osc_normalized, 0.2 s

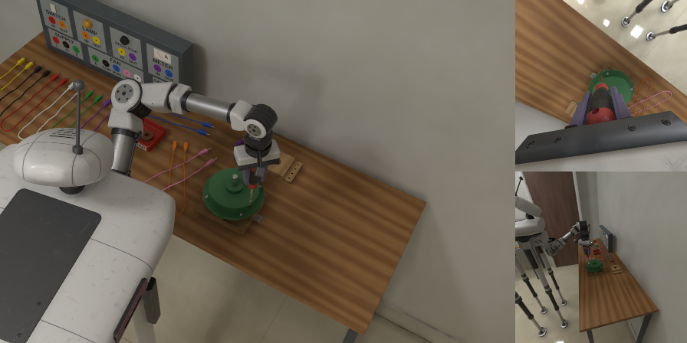R 535 -289 261, 0 0 -100, -59 81 0, 33. Base. Camera -461 -525 1569, 61 14 -78, 32 -94 8

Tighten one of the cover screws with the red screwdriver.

[-0.002, 0.101, -0.032, -0.001, -0.001, 0.463, 0.98, 0.000, 0.000, 0.000]
